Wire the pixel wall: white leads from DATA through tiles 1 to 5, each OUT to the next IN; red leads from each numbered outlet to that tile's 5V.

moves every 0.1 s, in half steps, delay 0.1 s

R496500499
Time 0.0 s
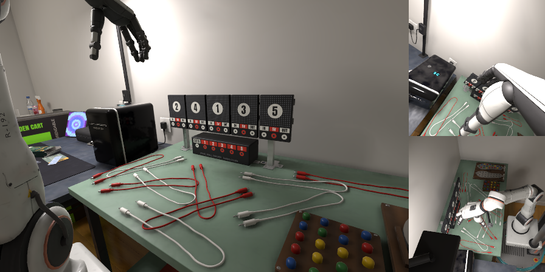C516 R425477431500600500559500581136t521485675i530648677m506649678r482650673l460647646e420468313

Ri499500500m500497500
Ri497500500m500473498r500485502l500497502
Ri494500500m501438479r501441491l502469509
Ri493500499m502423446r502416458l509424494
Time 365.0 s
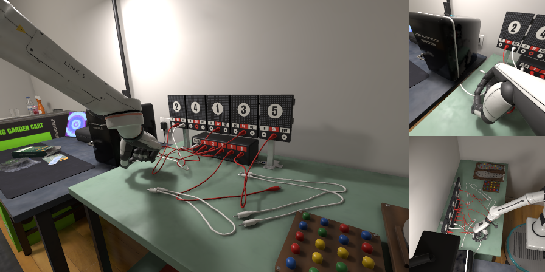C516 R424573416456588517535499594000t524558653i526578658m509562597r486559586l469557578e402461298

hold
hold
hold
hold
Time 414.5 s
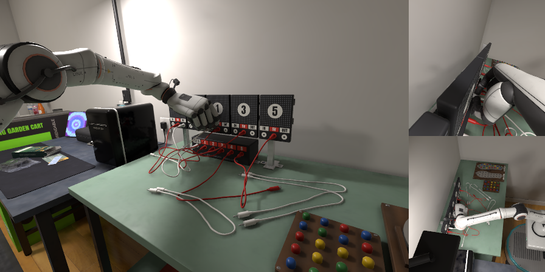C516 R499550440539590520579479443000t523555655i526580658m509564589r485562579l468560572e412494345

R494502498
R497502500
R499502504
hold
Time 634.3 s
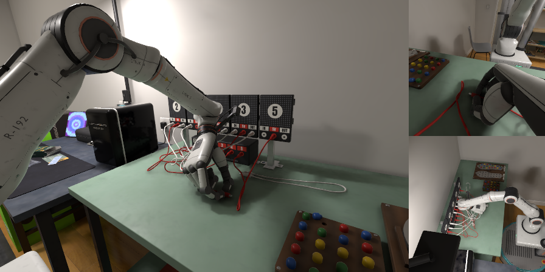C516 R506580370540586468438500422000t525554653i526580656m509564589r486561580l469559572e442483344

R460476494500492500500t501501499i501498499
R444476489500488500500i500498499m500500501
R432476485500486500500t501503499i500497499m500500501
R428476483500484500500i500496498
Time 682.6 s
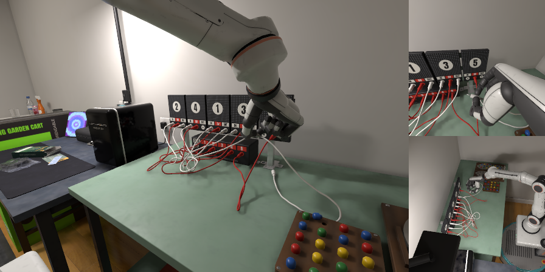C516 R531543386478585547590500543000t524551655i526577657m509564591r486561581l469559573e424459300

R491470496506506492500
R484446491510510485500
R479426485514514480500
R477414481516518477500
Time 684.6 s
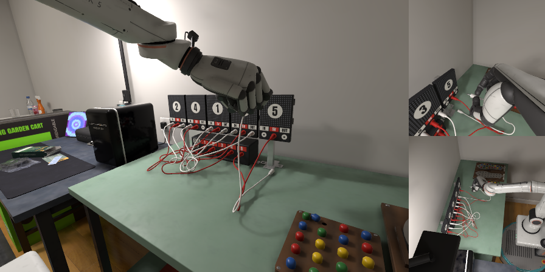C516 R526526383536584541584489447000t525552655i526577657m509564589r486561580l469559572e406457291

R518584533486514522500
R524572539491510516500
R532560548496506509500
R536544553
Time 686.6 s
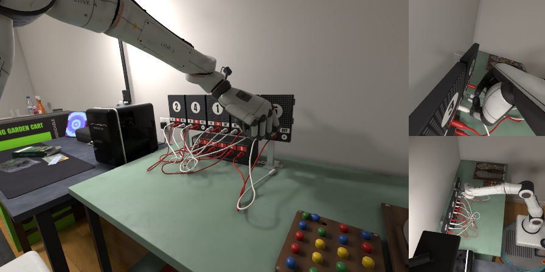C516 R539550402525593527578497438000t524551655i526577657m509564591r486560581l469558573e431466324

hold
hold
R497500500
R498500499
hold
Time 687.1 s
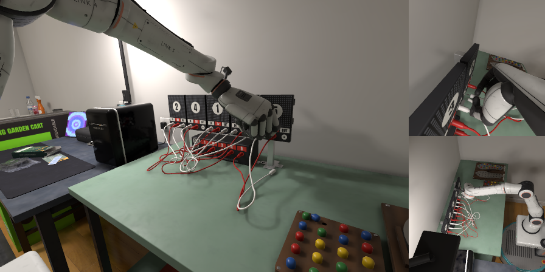C516 R539550402526593527578497438000t524551655i526577657m509564591r486560581l469558573e431466324

hold
hold
R499500502
R500500503501502498500
R502502504
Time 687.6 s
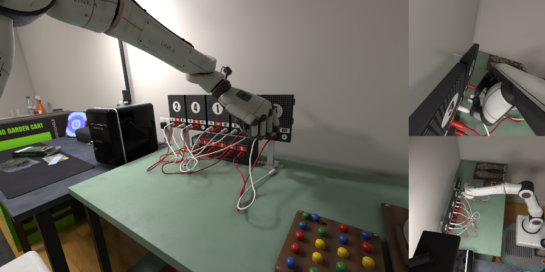C516 R539550402526593527578497438000t524551655i526577657m509564591r486560581l469558573e431466324

R502502504503500500500
R499500504
R498496503
hold
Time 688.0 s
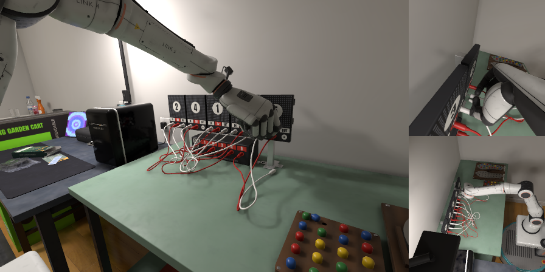C516 R540550403526592529578498437000t524551655i526577657m509564591r486560581l469558573e431467324

hold
R499502502
R499504502
hold
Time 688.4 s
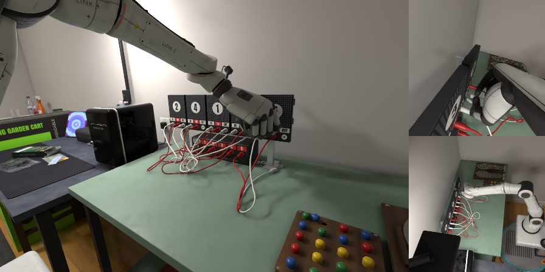C516 R540550403526592529578498437000t524551655i526577657m509564591r486560581l469558573e432467324

hold
R497500500
hold
hold
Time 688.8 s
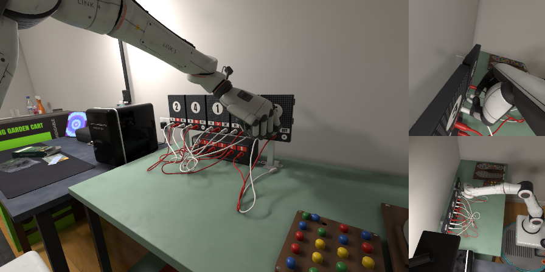C516 R541550404526592529578498437000t524551655i526577657m509564591r486560581l469558573e432467325

Rt501506498i501494497m500500501r500500501l501500501
Rt501509496i501491495
Rt502511495i502489494r500500499
Rm500500499r499501498l500501499
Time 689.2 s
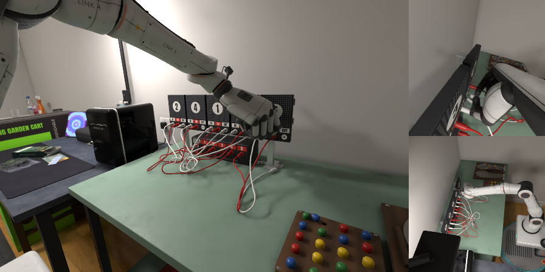C516 R541550404526592529578498437000t524552655i526577657m509563591r486560582l469558574e432467325

Rm500500498
R499500502l500501499
hold
R499500502
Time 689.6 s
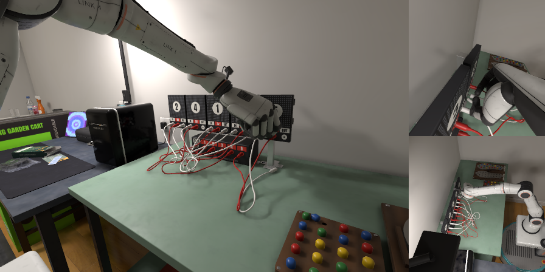C516 R541550404526592529578498437000t524551655i526577657m509563590r485561580l469559573e432467325

R499498502
R500498503
R499500504t502513494r500500499l501500499
R499500504t502515493i503486492
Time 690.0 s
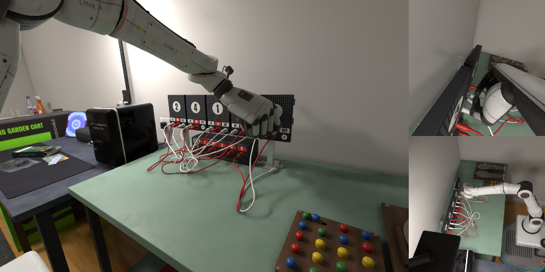C516 R541550404526592529578498437000t524552655i526577657m509563589r485561580l469560573e432467325

Rt502517492i503484491
R500498503t503519491i504482489
Rt503521489i502480487
R498500503t505522487i502478484
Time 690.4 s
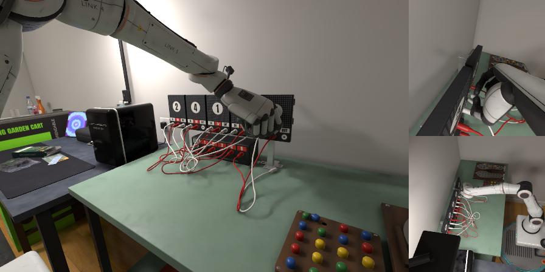C516 R541550405526592529578498437000t522553655i527577658m509563589r485561580l469559572e432468326

Rt506520489i505479486m500501499r500501499
Rt505517491i504482488
Rt505516492i504483489
Rt505512494i503487492m500500499r500501499l500500499
hold
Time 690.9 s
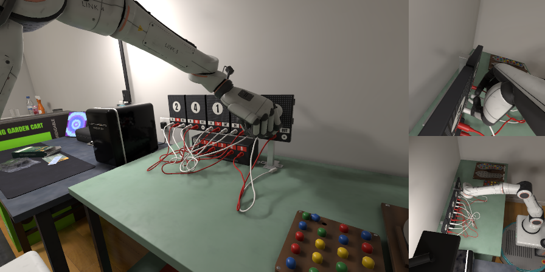C516 R541550405526592529578498437000t522553655i526577658m509564589r486561579l469560572e432468326

R499500502
Rt504514493i502485490m500500501l501500501
R499500504t504516492i502483489r500499501
Rt504516492i503484490
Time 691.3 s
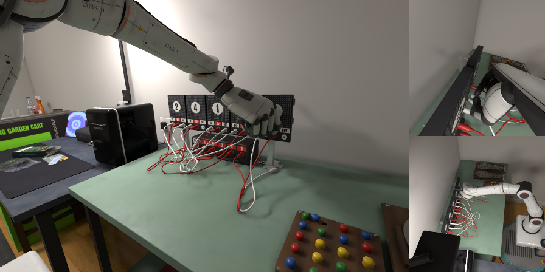C516 R542550405526592529578498437000t523552655i526577658m509564588r486562579l468560571e433468326

hold
R499500504t504518490i499481487
Rt505520489i494483488
R497504505t506522487i496481486
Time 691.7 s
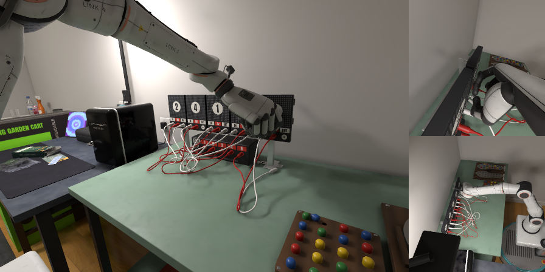C516 R542549406526592529577498437000t523555653i530570653m509564589r486561580l469559572e433468326

Rt504518490i501486491
Rt504517493i502487493
Rt504515494i502489494
R497500498t504510496i501494497m500499504r500499502l501499502
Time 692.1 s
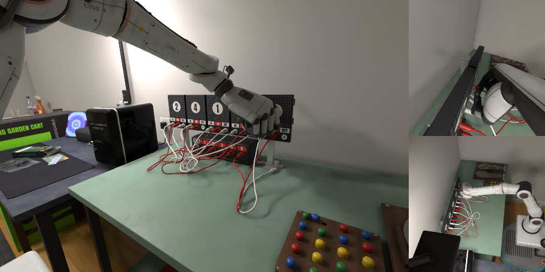C516 R542549406526592529578498437000t522556653i528570654m509564589r486561580l469559572e433468326

R495494497t503500499i500505500m500498509r500498506l502497508
R493488493t502494501i498513502m500496512r500495510l501498508
R490482490500498500500t502493501i498513502m500498511r500497511l500498505
R484480484503496500500i498509502m500500503l500499502
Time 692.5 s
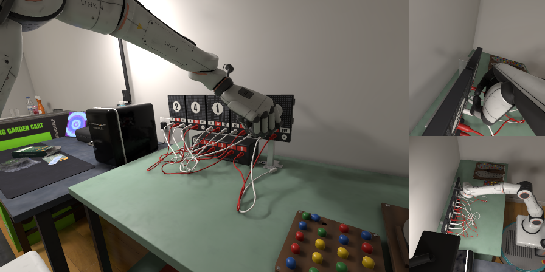C516 R541548405526592529578498437000t524553654i526579656m509561599r486557588l470557580e432467325

R479484478506494499500m500500503r500500503l500500502
R479488478506494499500m499501503r500501502l501500502
R484492484504496501500l500500502
R490498490502498501500l500500502
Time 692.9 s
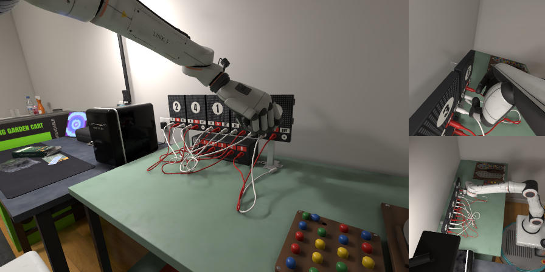C516 R538544401525591533580499440003t525549655i525585657m509561604r486557593l470556582e428464319

Rl500500502
R497500500
Rl501499501
hold
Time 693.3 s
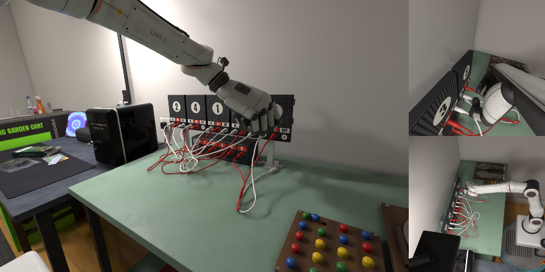C516 R537544400525591534581500441003t525549655i525585657m508561605r486558594l469556584e427463317

hold
Rt507511507i503492502
Rt507514507
Rt506515505i503491501
Rt502507504i502491501
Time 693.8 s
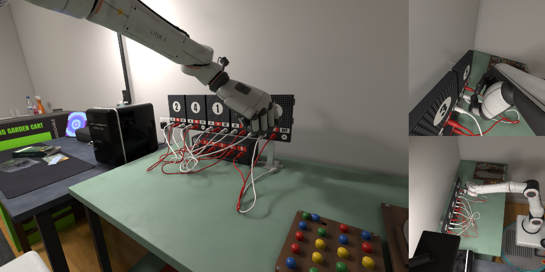C516 R537544400525591533581500441000t531559661i528578659m508562605r486557594l470555584e427463317

Rt500502504i501491500
Rt500500504i500491500
Rt500501503i500491500
Rt500501503i500491500
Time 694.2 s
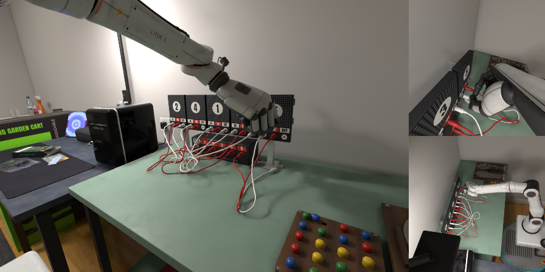C516 R537544400525591533581500441000t531559667i530576663m508562605r486557594l470555584e427463317

Rt499501503i499492500
Rt500501502i499495501
Rt499500502i499498502
Rt500499502i500500502
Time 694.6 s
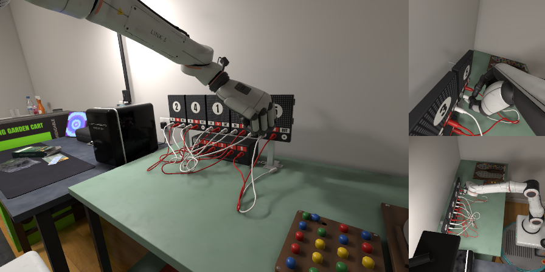C516 R537544400525591533581500441000t531556672i529573668m508562605r486557594l470555584e427463317

Rt499497503i500501503
R496506499t499495504i500502503
R494510498t499495503i500503503
R494510498i500504503
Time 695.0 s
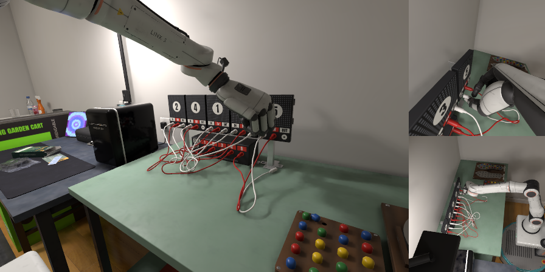C516 R537545400525591533581500441000t530551676i529575672m508562605r486557594l470555584e427463317

R494508498i500505503
R496506499i500505503
Ri500505503
R497502500
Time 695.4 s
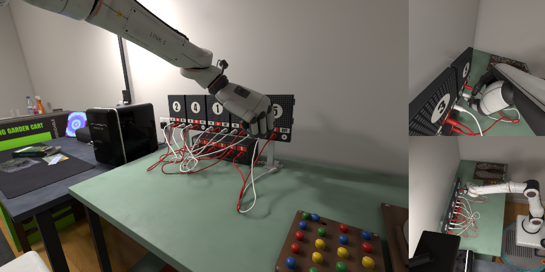C516 R537546400525591534581500441001t529549677i529580676m508562605r486557594l470555584e427463317

hold
Ri500501501
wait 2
R496504499
R496508499
R496510499
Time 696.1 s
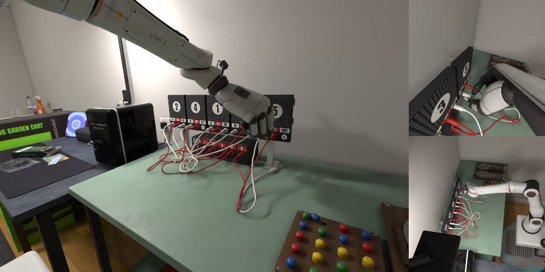C516 R536547400525591533581500441003t529549677i529585678m508562605r486557594l470555584e427463317

R496512499
R496510502
R496508502
R494506501
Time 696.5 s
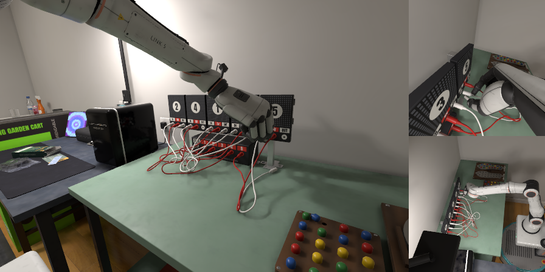C516 R536549400525591534581500441003t529549677i529585679m508562605r486557594l470555584e427463318

R494506501
hold
hold
hold
R494502501498500496500
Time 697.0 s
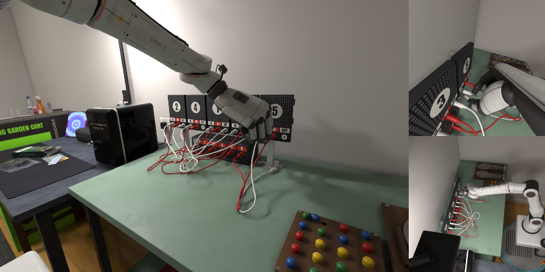C516 R536550400525591533581500441003t529549677i529585679m508562605r486557594l470555584e427463318

R492502504496500492500
hold
hold
R497502500i501499499
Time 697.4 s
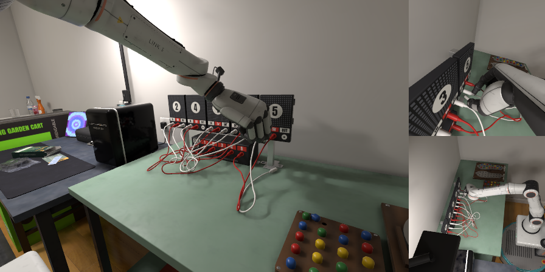C516 R535550401528591532581496441003t529549677i529585679m508562605r486557594l470555584e427463319

hold
hold
hold
Rt500506500i499493500
